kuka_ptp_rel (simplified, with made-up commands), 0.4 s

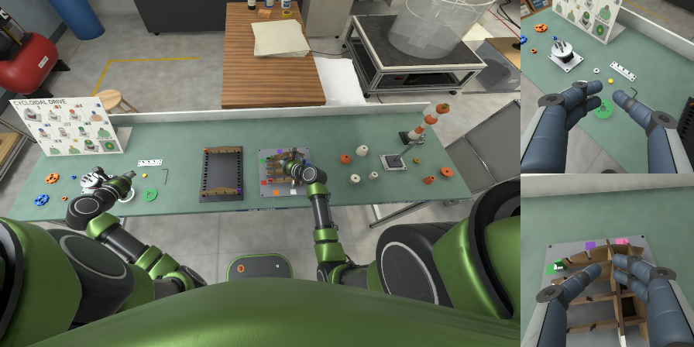R joints 1 -8 100 45 -52 58, 585 -180 128, 76 -12 -63, -9 -99 8, 13, tips 0 -16 145, 12 14 146, -12 14 146. L joints 51 -8 121 52 -81 61, 457 506 256, 63 44 -64, 57 -82 0, 13, tips 0 15 145, 12 -14 146, -12 -14 146. Torso joints 834. Base. Camera 94 -3 921, 47 -3 -88, -6 -100 0

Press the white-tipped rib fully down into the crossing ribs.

R: PTP_REL {A1 -0.04, A2 -0.23, A3 2.38, A4 -0.58, A5 -0.73, A6 1.13}
R: GRIP(13.4)
L: PTP_REL {A1 0.08, A2 -0.03, A3 0.07, A4 0.05, A5 -0.07, A6 -0.01}
L: GRIP(12.8)
